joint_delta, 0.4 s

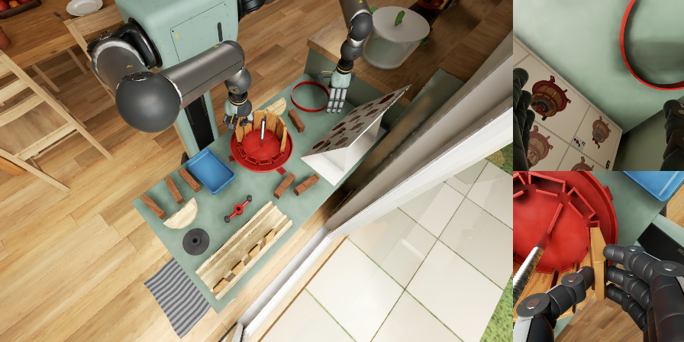R joints 112 15 -104 135 -62 14 -5, 285 -9 204, -12 7 -99, -81 -59 6, 7, tips 0 -11 145, 23 14 146, 0 13 146, -23 12 147. L joints 120 73 -132 115 -74 1 81, 425 421 135, 0 1 -100, -67 74 0, 126, tips 0 76 145, 23 -74 147, 0 -74 147, -23 -74 147. Torso joints 715. Base. Camera 722 -365 912, -31 33 -89, 70 71 2

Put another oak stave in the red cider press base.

R493489491484498501477493t500509496i500495498m500496499r500495498 B500500500
